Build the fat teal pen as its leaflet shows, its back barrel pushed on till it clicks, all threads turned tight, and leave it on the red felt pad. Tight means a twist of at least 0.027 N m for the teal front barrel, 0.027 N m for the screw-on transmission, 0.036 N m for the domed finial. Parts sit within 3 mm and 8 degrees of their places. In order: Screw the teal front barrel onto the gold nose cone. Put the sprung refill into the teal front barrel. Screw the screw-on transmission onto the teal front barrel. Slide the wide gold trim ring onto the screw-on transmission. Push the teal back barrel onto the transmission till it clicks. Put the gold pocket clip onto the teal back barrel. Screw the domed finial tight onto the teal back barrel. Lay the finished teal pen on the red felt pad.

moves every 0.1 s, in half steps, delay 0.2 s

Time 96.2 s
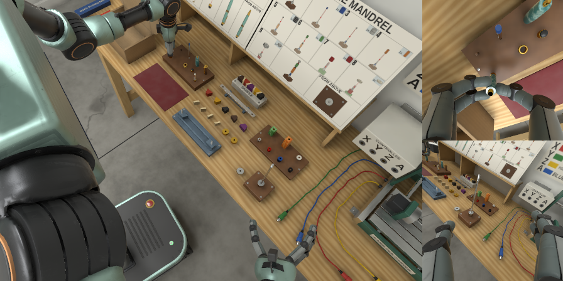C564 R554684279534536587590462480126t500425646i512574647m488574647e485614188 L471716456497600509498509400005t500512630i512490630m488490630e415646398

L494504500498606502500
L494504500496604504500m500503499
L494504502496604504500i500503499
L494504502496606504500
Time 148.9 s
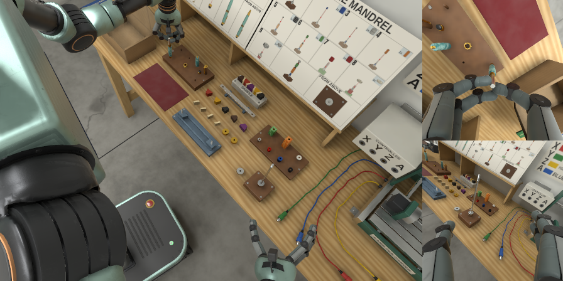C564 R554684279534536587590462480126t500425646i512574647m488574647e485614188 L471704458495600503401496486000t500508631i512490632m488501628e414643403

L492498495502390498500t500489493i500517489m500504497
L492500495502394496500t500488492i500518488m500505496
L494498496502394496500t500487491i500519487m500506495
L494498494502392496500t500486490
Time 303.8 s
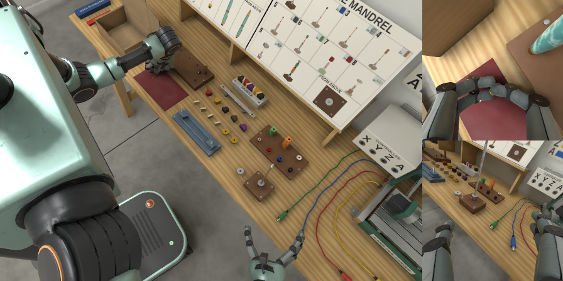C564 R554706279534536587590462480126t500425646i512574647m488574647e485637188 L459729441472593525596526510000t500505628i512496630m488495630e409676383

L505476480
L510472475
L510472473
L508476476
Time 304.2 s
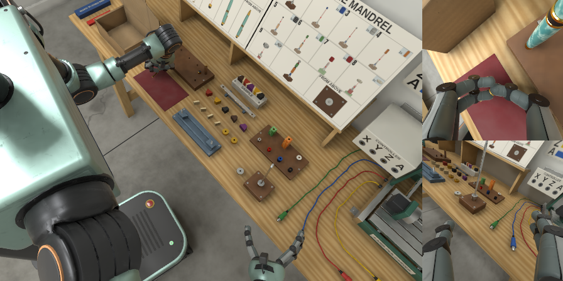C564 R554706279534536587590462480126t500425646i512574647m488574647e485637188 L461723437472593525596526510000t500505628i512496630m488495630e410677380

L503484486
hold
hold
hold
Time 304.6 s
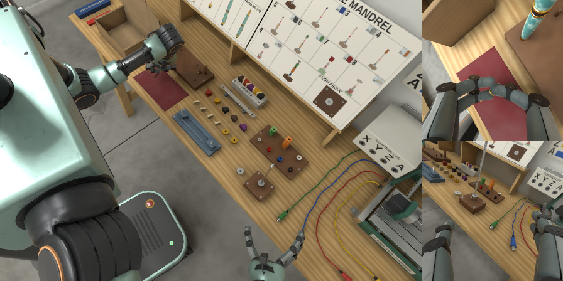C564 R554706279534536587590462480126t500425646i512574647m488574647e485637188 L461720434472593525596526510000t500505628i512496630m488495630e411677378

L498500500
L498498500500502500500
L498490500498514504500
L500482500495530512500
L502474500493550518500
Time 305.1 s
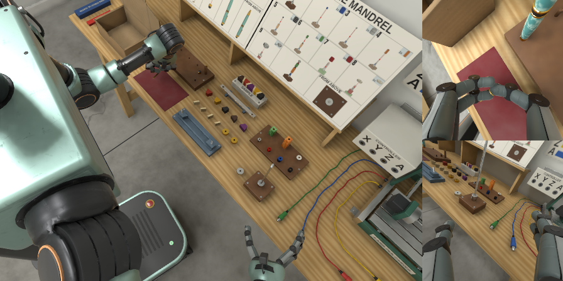C564 R554706279534536587590462480126t500425646i512574647m488574647e485637188 L462720434472593525596526508000t500505628i512496630m488495630e411677378

L502466502492562524500
L502464502492568526500
L504466502490568527500
L504470504490568531500
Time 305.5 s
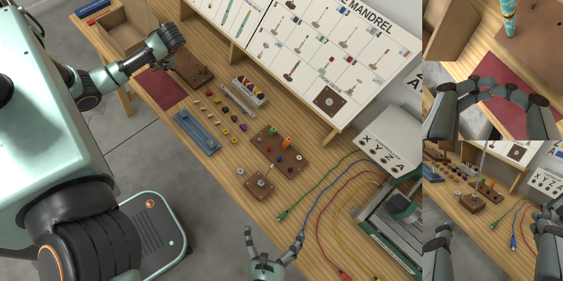C564 R554706279534536587590462480126t500425646i512574647m488574647e485637188 L462714435470590532587539471000t500505628i512496630m488495630e414678375

L505472508490566531500
L507476509490566533500
L509476509490566535500
L511478509489564537500
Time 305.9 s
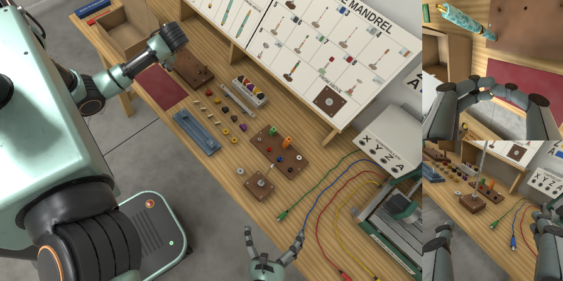C564 R554706279534536587590462480126t500425646i512574647m488574647e485637188 L464708436468586540553551432000t500505628i512496630m488495630e417678372

L511478511487564537500
L511480511487562539500
L513482513489562541500
L515484515487562543500
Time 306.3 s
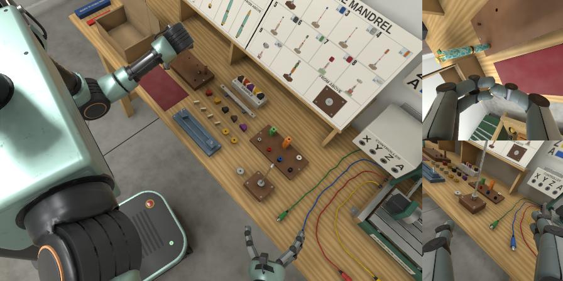C564 R554706279534536587590462480126t500425646i512574647m488574647e485637188 L466703438467581549502552415000t500505628i512496630m488495630e422678369

L515484515487560543500
L517486515487558543500
L517486515487558545500
L517488515487558547500
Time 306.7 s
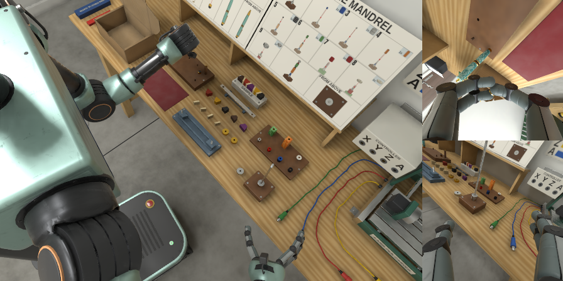C564 R554706279534536587590462480126t500425646i512574647m488574647e485637188 L470700441466575557450536421000t500505628i512496630m488495630e426677367

L517490515487558547500
L517492515487556549500
L517494517489554549500
L517496517489554551500
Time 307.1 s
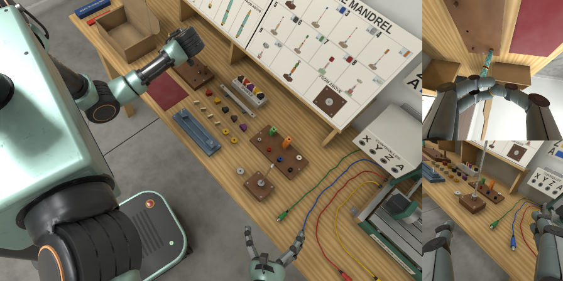C564 R554706279534536587590462480126t500425646i512574647m488574647e485637188 L474698445466569564414506449000t500505628i512496630m488495630e429676366

L517498517488552553500
L517498515488550553500
L517500515488548553500
L517504515488550555500
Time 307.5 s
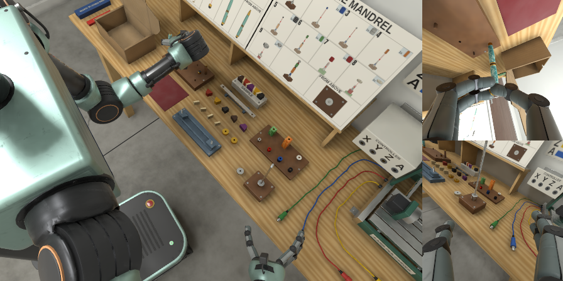C564 R554706279534536587590462480126t500425646i512574647m488574647e485637188 L479697448467562571407467485000t500505628i512496630m488495630e432675365

L515506517488548557500
L513506515488546557500
L513508515488546557500
L513510513490546557500
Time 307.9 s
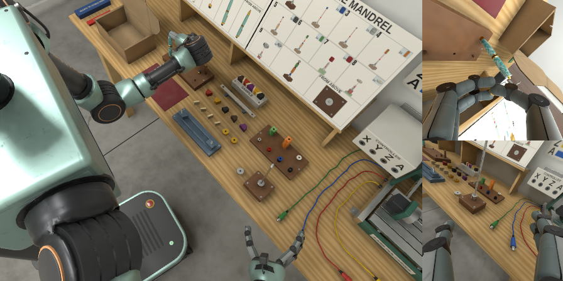C564 R554706279534536587590462480126t500425646i512574647m488574647e485637188 L483698452469554578434429523000t500505628i512496630m488495630e433674366

L513512513490544559500
L511514511490544561500
L511516511492542562500
L507520511492540562500
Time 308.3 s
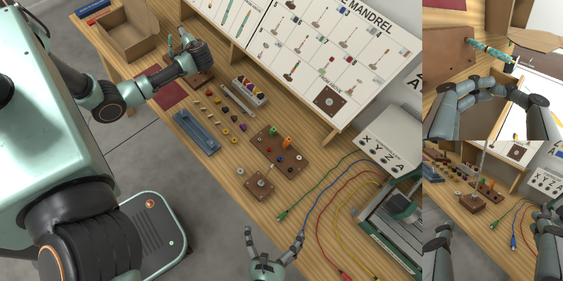C564 R554706279534536587590462480126t500425646i512574647m488574647e485637188 L486700455473549583474413542000t500505628i512496630m488495630e433674366

L507522509492540562500
L505524508494540562500
L504530506494538564500
L502534504496536562500
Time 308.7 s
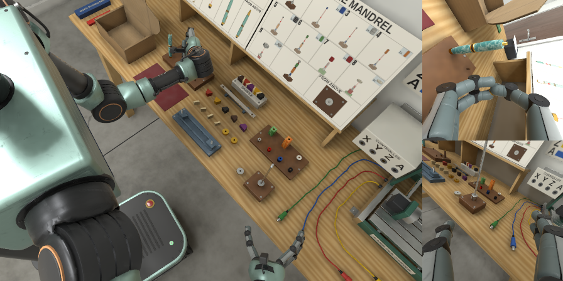C564 R554706279534536587590462480126t500425646i512574647m488574647e485637188 L489705457478542588528416547000t500505628i512496630m488495630e433675365

L500536504496534560500
L498530502497528546500
L498520502498520532500
L498510500499510516500
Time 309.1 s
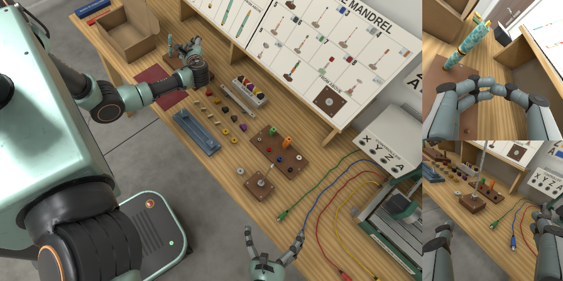C564 R554706279534536587590462480126t500425646i512574647m488574647e485637188 L490712458483536592572441537000t500505628i512496630m488495630e431675365

hold
L498500500
hold
hold
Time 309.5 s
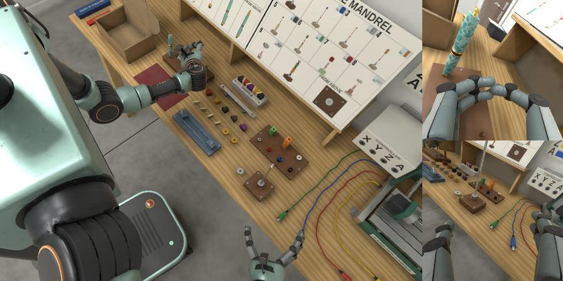C564 R554706279534536587590462480126t500425646i512574647m488574647e485637188 L490714458485535593580449532000t500505628i512496630m488495630e431675365

L496502502
L494506504
L492510503
L494510504
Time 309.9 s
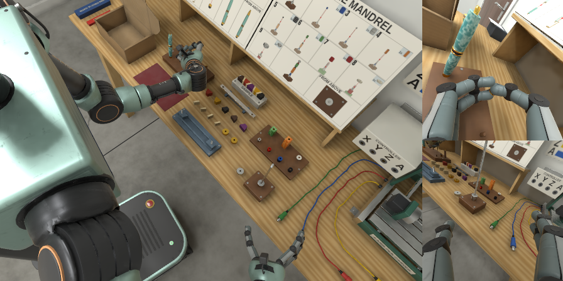C564 R554706279534536587590462480126t500425646i512574647m488574647e485637188 L490715458485535593580449532000t500505628i512496630m488495630e431675366

hold
hold
L498500500498500502500
hold
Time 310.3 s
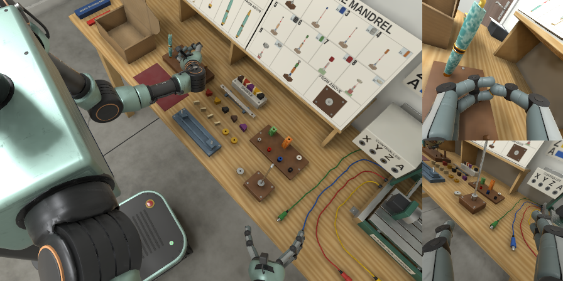C564 R554706279534536587590462480126t500425646i512574647m488574647e485637188 L489716458485535592580449532000t500505628i512496630m488495630e431675366

L496498500500500500500
L496498500
hold
hold
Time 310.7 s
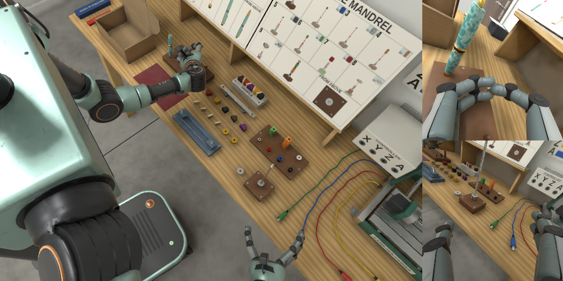C564 R554706279534536587590462480126t500425646i512574647m488574647e485637188 L489716458485535592580449532000t500505628i512496630m488495630e431675366

hold
L496502500
L496504500
L496504500
L498502502
Lt500499500i500501500m500501500
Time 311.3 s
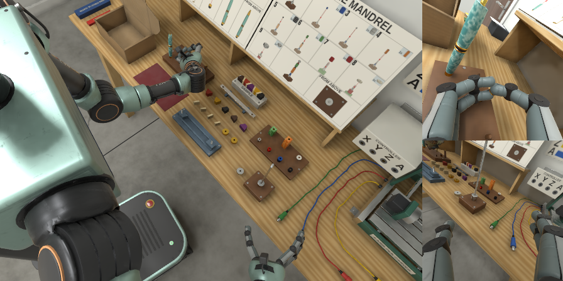C564 R554706279534536587590462480126t500425646i512574647m488574647e485637188 L489717458485535592580449532000t500505628i512496630m488495630e431675366

hold
Lt500498499
L496502500i500502499m500502499
hold
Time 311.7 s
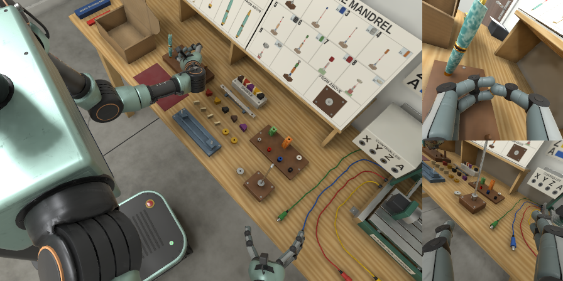C564 R554706279534536587590462480126t500425646i512574647m488574647e485637188 L489717458485535592580449532000t500506629i512496630m488495630e431675366

L496498500
L498496500
hold
L498496502t500499500i500501500m500501500
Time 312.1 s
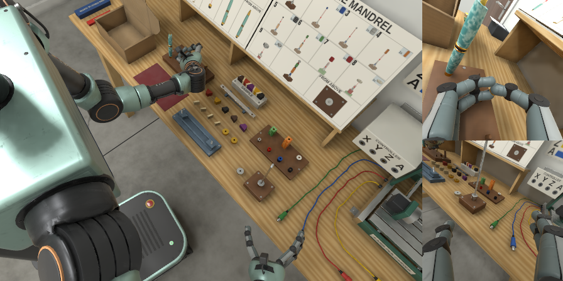C564 R554706279534536587590462480126t500425646i512574647m488574647e485637188 L489717458485535592580449532000t500505629i512496630m488496630e431675366

hold
hold
hold
L496498500
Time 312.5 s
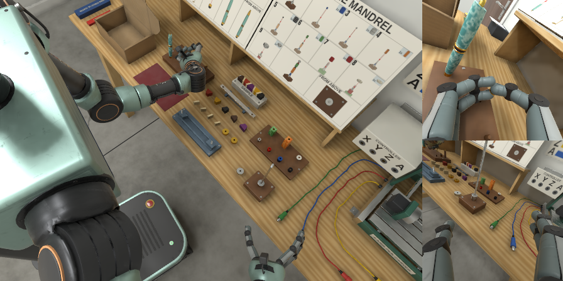C564 R554706279534536587590462480126t500425646i512574647m488574647e485637188 L489716458485535592580449532000t500506629i512496630m488495631e431675366

Lm500502499
L496498500
Lt500498499
hold
hold
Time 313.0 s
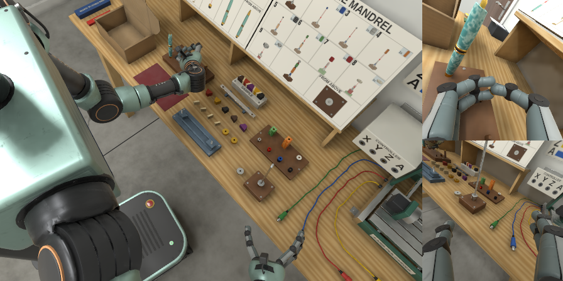C564 R554706279534536587590462480126t500425646i512574647m488574647e485637188 L489716458485535592580449532000t500505629i512496630m488495631e430675366

hold
L498500500
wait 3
Li500502499
L498500500
L498502500
hold
